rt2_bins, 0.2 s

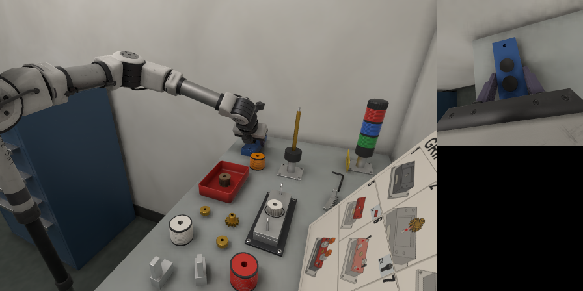R 860 322 26, 38 55 -75, 82 -58 -1, 52. Base. Camera 594 -459 409, 14 89 -44, 99 -17 -2

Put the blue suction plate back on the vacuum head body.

0 128 126 145 128 129 128 158 128 128 128
